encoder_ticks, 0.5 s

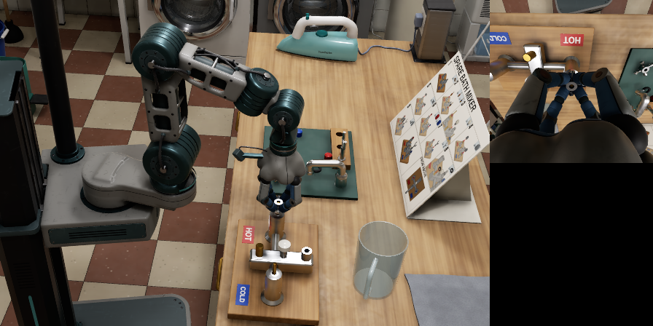R joints 23 -2 -11 128 0 63 -55, 452 -154 138, 0 0 -100, 82 57 0, 16, tips 0 -17 157, 17 0 157, 0 18 158, -17 0 157. Torso joints 580. Base. Camera 187 -1316 1221, 12 77 -63, 99 -13 3
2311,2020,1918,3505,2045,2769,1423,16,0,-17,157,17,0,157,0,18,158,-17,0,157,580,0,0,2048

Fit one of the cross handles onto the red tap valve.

2312,2020,1931,3525,2044,2736,1424,1,0,-7,153,2,1,149,0,2,149,-2,1,149,580,0,0,2048
